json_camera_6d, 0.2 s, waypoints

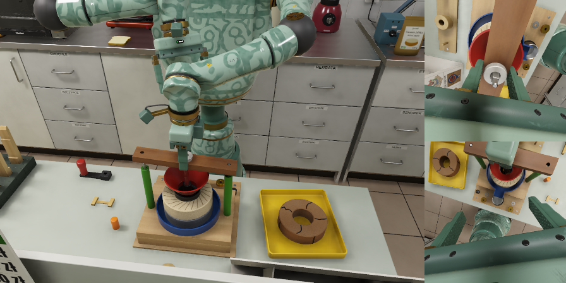R -71 -147 847, 15 94 30, -92 24 -30, 110. L -67 44 815, -3 79 61, 11 -60 79, 40. Base. Camera 790, 0 -79 -62
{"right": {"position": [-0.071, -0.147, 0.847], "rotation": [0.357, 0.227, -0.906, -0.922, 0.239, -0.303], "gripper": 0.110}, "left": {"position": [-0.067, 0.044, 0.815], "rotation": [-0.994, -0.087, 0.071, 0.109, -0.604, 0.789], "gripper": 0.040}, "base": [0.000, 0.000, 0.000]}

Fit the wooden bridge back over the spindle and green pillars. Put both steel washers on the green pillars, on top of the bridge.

{"right": {"position": [-0.072, -0.144, 0.844], "rotation": [0.356, 0.230, -0.906, -0.922, 0.241, -0.302], "gripper": 0.110}, "left": {"position": [-0.069, 0.047, 0.813], "rotation": [-0.994, -0.087, 0.071, 0.109, -0.603, 0.790], "gripper": 0.001}, "base": [0.000, 0.000, 0.000]}
